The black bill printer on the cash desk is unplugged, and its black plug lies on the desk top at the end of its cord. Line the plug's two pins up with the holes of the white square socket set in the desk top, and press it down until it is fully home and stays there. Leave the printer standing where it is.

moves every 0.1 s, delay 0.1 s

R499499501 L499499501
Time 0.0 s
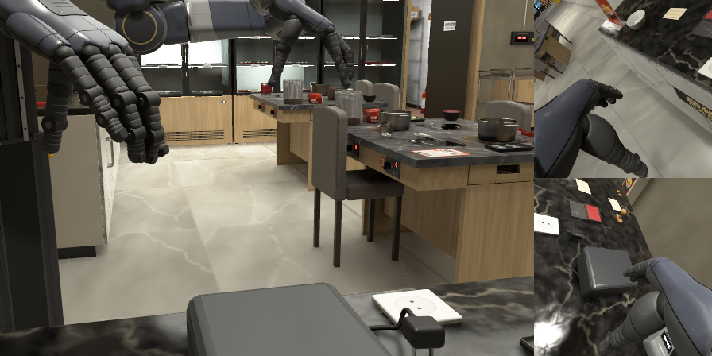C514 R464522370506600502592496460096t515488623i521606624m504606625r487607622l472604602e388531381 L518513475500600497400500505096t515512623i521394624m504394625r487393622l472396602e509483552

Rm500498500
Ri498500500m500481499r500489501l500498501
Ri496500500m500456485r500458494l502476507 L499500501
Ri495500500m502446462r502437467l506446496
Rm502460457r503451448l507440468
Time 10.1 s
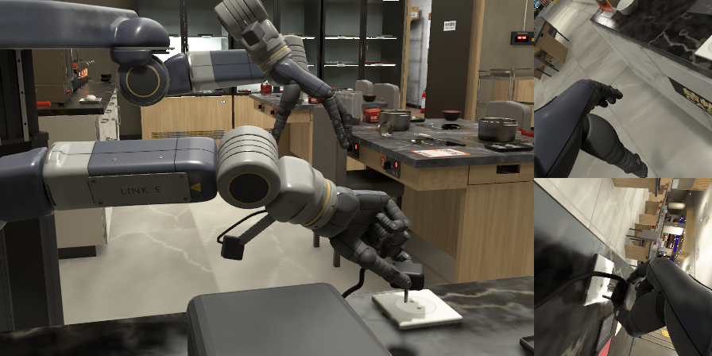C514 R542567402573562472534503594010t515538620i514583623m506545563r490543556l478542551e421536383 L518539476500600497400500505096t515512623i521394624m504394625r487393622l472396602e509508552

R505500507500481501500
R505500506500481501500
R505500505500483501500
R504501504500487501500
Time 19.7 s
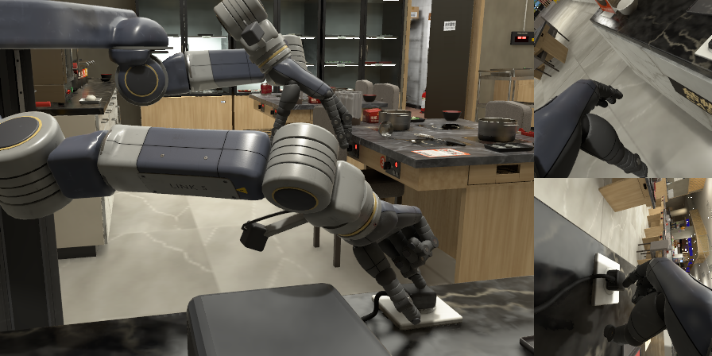C514 R544571399555582487532494595043t515507624i516587626m506544574r490540566l479539560e436531395 L518539475500600497400500505096t515512623i521394624m504394625r487393622l472396602e509508552

R479464506i498500499e483488480
R468467509i496502498e474492474
R467474509i496502499e474494477
R474480507
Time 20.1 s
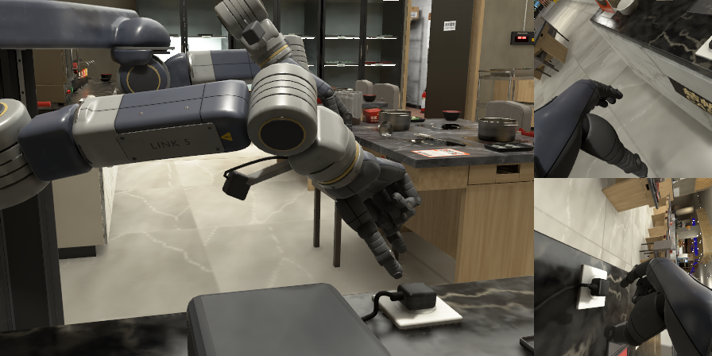C514 R537558401554583484532497595041t515508624i518585626m506544574r490540566l479539560e428527387 L518538476500600497400500506096t515512623i521394624m504394625r487393622l472396602e509507553

R485489504
R495496502 L500500500
hold
hold
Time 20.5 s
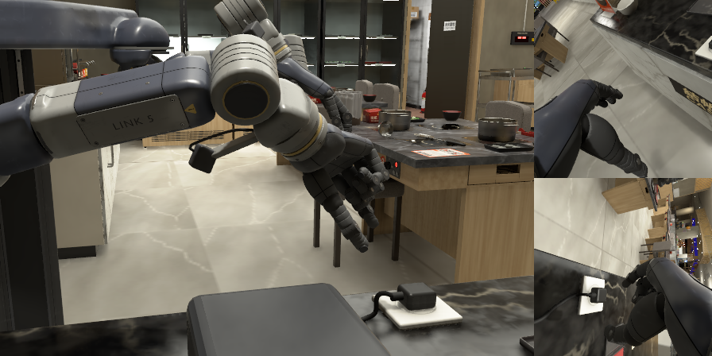C514 R530553403554583484532497595042t515508624i515586626m506544574r490540566l479539560e422526382 L518538476500600497400500505096t515512623i521394624m504394625r487393622l472396602e509508552

hold
hold
R499499501
R500499501
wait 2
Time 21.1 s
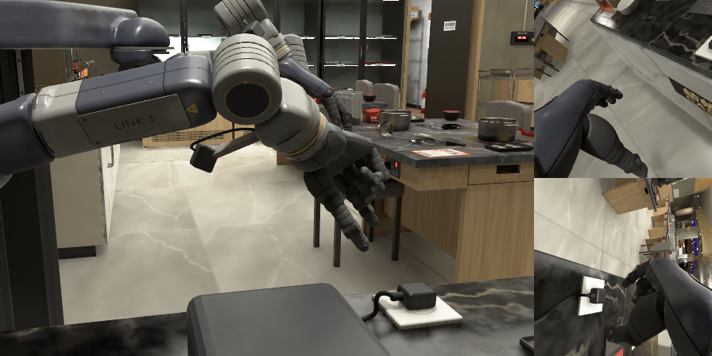C514 R530552403554583485532497595042t515508624i515586626m506544574r490540566l479539560e422526382 L518538476500600497400500505096t515512623i521394624m504394625r487393622l472396602e509507552

hold
hold
hold
hold
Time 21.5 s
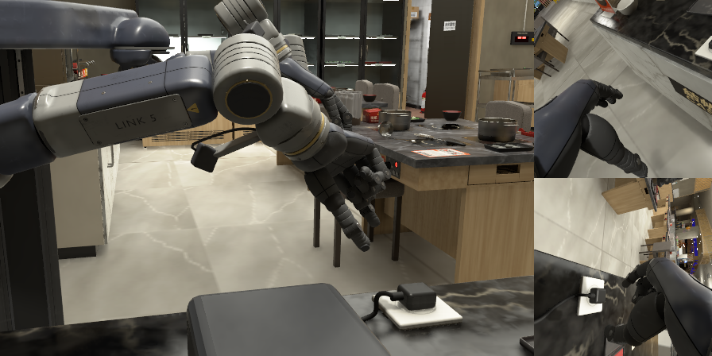C514 R530552403554583485532497595042t515508624i515586626m506544574r490540566l479539560e422526382 L518538476500600497400500505096t515512623i521394624m504394625r487393622l472396602e509507552

hold
hold
hold
hold
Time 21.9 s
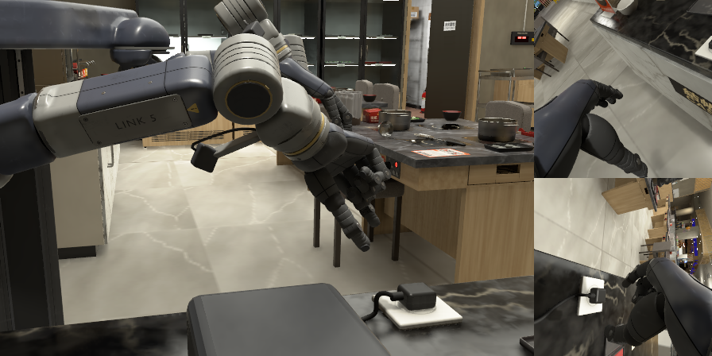C514 R530552403554583485532497595042t515508624i515586626m506544574r490540566l479539560e422526382 L518538476500600497400500505096t515512623i521394624m504394625r487393622l472396602e509507552

done
